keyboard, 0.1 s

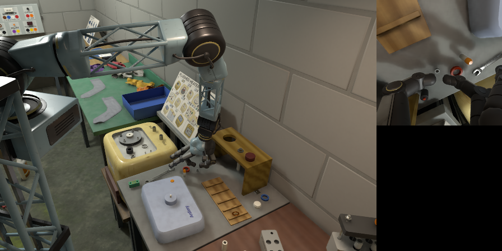R 47 848 1024, -16 98 9, -99 -16 0, 13, tips 0 -19 158, 30 125 157, 0 17 160, -30 123 158. Camera 878, 0 52 85, 100 0 0

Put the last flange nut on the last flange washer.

> f5 e1 x1
